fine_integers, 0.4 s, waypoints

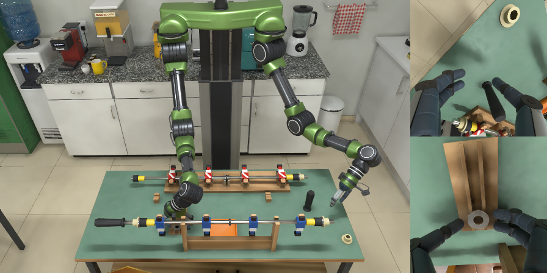R 684 -200 861, 0 -1 -100, 0 100 -1, 46, tips 0 -32 129, 12 31 131, -12 31 131. L 608 480 940, 3 -23 -97, 67 -71 19, 48, tips 0 33 145, 12 -32 146, -12 -32 146. Base. Camera 1513 -24 2022, -78 -4 -62, -2 100 -3
68409,-19994,86094,-20,-31383,117,4572,0,-3183,12899,1152,3096,13065,-1151,3101,13085,60813,47957,94017,27126,10560,-788,4770,0,3272,14501,1151,-3167,14620,-1152,-3249,14611,0,0,0

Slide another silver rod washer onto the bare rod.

68390,-20020,86081,-20,-31379,116,3512,0,-2615,12919,1151,2596,13065,-1152,2601,13085,60836,47962,93998,27126,10560,-783,4777,0,3324,14503,1151,-3177,14614,-1151,-3227,14611,5,-2,-2
